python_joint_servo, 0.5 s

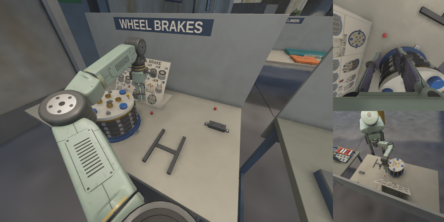R joints -42 108 82 71 75 103 69, 817 44 149, 0 1 -100, -98 20 0, 38. Torso joints 621. Base. Head -8 40. Camera 240 -11 510, 76 -10 -64, -13 -99 0
arm.servo_j([-0.728, 1.888, 1.437, 1.241, 1.312, 1.796, 1.212])
arm.gripper.move(0.038)
torso.move(0.621)
base.move(0.000, 0.000, 0.000)
head.move(-0.135, 0.699)

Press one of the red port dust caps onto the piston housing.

arm.servo_j([-0.685, 1.768, 1.525, 1.325, 1.386, 1.661, 1.114])
